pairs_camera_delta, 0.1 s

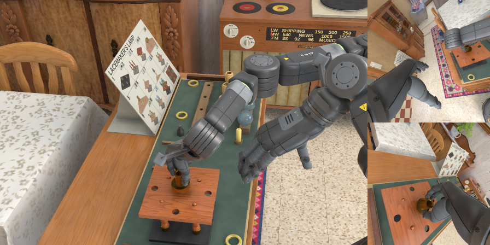R -10 140 1124, 6 79 62, -49 -51 70, 33, tips 15 23 125, 24 71 125, 6 71 126, -10 41 62, -22 40 56. L 172 82 796, 6 79 61, 100 -7 0, 96, tips 15 12 123, 21 -106 124, 4 -106 125, -13 -107 122, -28 -104 102. Base. Camera 994, -6 -79 -61

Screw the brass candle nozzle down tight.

R: position x=-1 y=+0 z=-1 rotation rx=-0.6 ry=-5.7 rz=-4.3 grip=-1 thumb thumb_x=+0 thumb_y=+0 thumb_z=+0 index index_x=+0 index_y=+0 index_z=+0 middle middle_x=+0 middle_y=+0 middle_z=-1 ring ring_x=+0 ring_y=+0 ring_z=+3 little little_x=+0 little_y=+0 little_z=+2 | L: position x=+0 y=+0 z=+0 rotation rx=-0.1 ry=+0.0 rz=+0.0 | base forward=+0 left=+0 turn_left=+0.0
